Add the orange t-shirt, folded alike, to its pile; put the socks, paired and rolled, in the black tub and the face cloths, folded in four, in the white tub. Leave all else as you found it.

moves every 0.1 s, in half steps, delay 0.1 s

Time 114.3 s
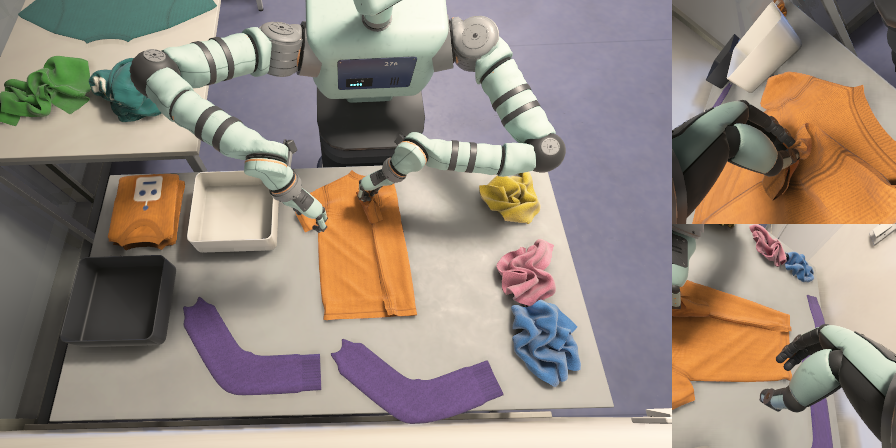C564 R481708356486599510582517445036t512515604i518564605m503564606e410650408 L519747393500600500596500528000t514465603i518452605m503453604e615697391

L511474503i499509497
L511476503
L514476501
L518476503m500505498
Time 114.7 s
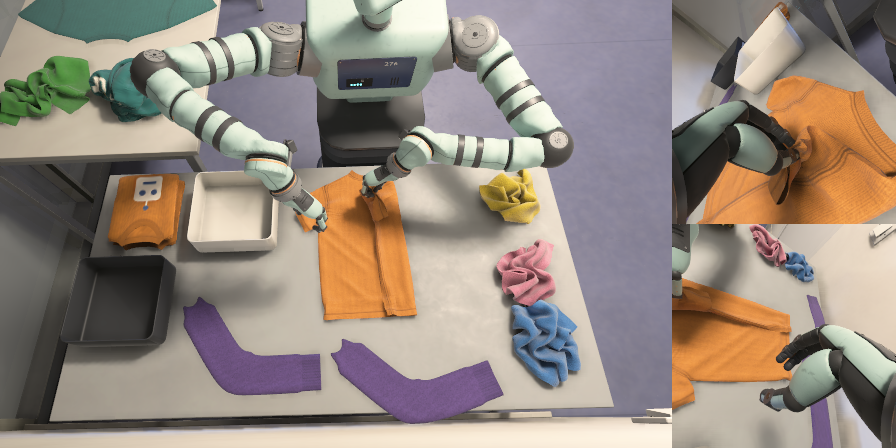C564 R481708356486598510582517445036t512515604i518564605m503564606e410650408 L521743393500600500596500528000t514465603i517452605m503453604e617694391

L521478504
L524480502
L529480502i500509496
L532480503t501488495
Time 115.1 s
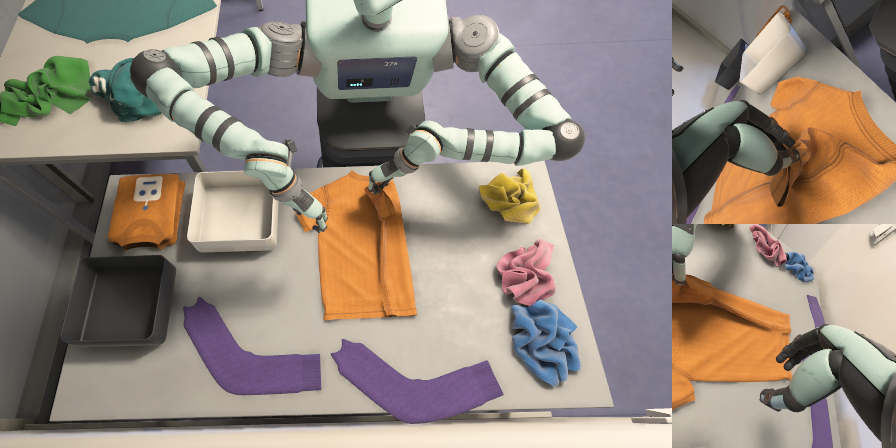C564 R481708356486599510582517445036t512515604i518564605m503564606e410650408 L525738393500600500596500528000t514465603i517452605m503454604e621689393

L534480503
L536482502
L539484503
L541486504
